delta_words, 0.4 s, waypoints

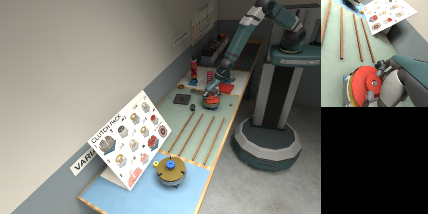R 236 747 1060, 2 100 0, -96 1 -30, 24, tips 16 20 107, 17 73 108, 7 44 63. Base. Camera 809, -8 59 81, 99 13 0

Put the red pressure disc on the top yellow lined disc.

R down 10 close 15t501517494i502484493m500500500 B500500500
